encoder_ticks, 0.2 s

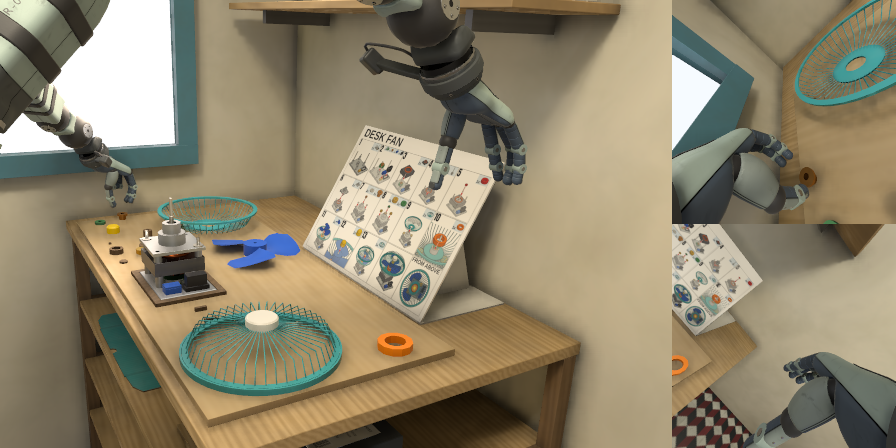R joints 144 -10 -35 79 -40 -25 18, 620 -261 312, 0 0 -100, 100 0 0, 81, tips 13 -10 103, 18 89 104, 3 90 105, -11 90 102. L joints 119 56 -29 53 -23 -16 -16, 448 715 58, 3 1 -100, -87 -50 -3, 33, tips 13 -16 104, 20 -62 105, 5 -63 105, -9 -34 55. Torso joints 702. Base. Camera 122 -782 469, 50 81 -30, 86 -52 4
3681,1934,1653,2949,1590,1769,2250,81,13,-10,103,18,89,104,3,90,105,-11,90,102,3405,2690,1717,2651,1783,1865,1865,33,13,-16,104,20,-62,105,5,-63,105,-9,-34,55,702,0,0,2048

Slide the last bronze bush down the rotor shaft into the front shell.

3681,1934,1653,2949,1590,1768,2250,81,13,-10,103,18,89,104,3,90,105,-11,90,102,3377,2696,1737,2640,1782,1871,1865,33,13,-16,104,20,-62,105,5,-62,105,-9,-34,56,702,0,0,2048
